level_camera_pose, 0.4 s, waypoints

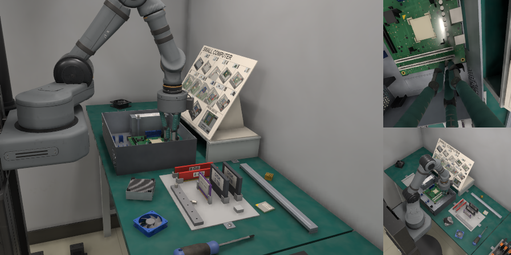R -46 456 1014, 2 100 0, 63 -1 78, 11. Base. Camera 491, 2 35 94, 100 -5 0
R488614504502600500563499578011 B500500500

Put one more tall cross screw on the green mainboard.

R488615504501600499563500577009
